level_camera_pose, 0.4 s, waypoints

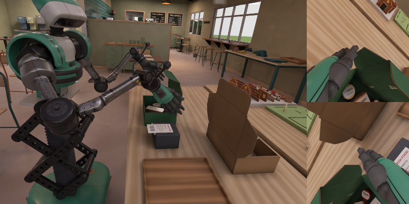R 101 305 833, 30 29 91, 59 69 -42, 30, tips 55 104 74, 27 143 97, 4 154 102, -18 145 97, -39 120 89. L 33 294 1152, 40 44 -80, -63 -51 -59, 29, tips 56 -104 74, 27 -144 97, 4 -153 102, -17 -145 98, -40 -123 85. Base. Camera 1315, 2 39 92, 100 -5 0
R525576458530529591559569458030t500500500i500500500m500500500r500500500l500500500 L508573538540544420437449441029t500500500i500500500m500500500r500500500l500500500 B500500500

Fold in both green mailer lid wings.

R541577464530530591558570458030i500500501l499502497 L527577540547531418452431446029
